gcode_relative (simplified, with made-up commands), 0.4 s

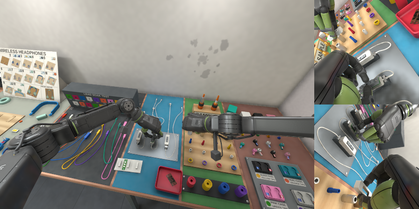R 498 -158 89, 48 -16 -87, 33 94 1, 6, tips 15 31 124, 16 60 125, 7 45 62, -10 43 56, -22 41 50. L 497 11 27, 0 -7 -100, 14 99 -7, 1, tips 17 -34 106, 19 -55 108, 7 -45 64, -10 -42 58, -22 -41 52. Base. Camera 120 -1 586, 74 -1 -67, -1 -100 0

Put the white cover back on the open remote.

T1 G91 G1 X0.1 Y8.2 Z-0.8 A0.0 B0.0 C0.5 S0.0
T1 M100 (thumb) 1.7 0.0 -0.1
T2 G91 G1 X0.4 Y3.7 Z16.4 A0.0 B0.0 C0.0 S15.0
T2 M100 (thumb) -0.3 7.0 0.6
T2 M100 (index) -1.1 -11.5 0.2
T2 M100 (middle) 0.0 1.4 7.5
T2 M100 (ring) 0.1 0.2 4.5
T2 M100 (little) -0.3 1.0 4.1
